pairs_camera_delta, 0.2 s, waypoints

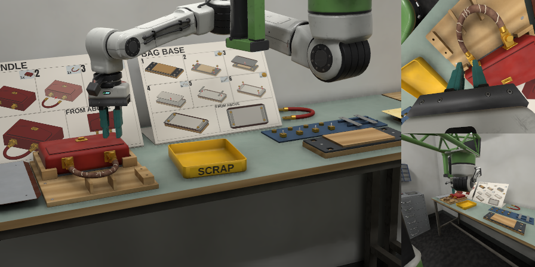R -221 -3 1634, 4 96 28, -100 1 9, 22. Base. Camera 563, -4 -96 -28

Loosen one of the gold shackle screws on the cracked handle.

position x=-7 y=+29 z=+25 rotation rx=-0.2 ry=+0.0 rz=+0.4 | base forward=+0 left=+0 turn_left=+0.0
